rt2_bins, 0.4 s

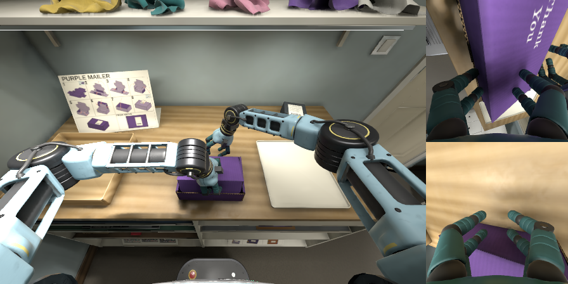R 559 -8 61, 1 34 -94, -3 -94 -34, 34, tips 18 -25 131, 19 26 131, -19 26 131, -19 -25 131. L 387 -6 120, 24 -25 -94, 97 -3 26, 65, tips 18 44 130, 19 -37 131, -19 -32 130, -19 36 130. Base. Head 0 49. Camera 130 -1 610, 66 0 -75, 0 -100 0

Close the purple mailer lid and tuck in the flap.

0 128 128 128 128 128 128 177 128 128 128 128 128 128 128 128 128 128 128 128 128 128 128 128 128 128 153 128 129 129 128 129 128 128 128 129 128 128 128 128 128 128 128 128
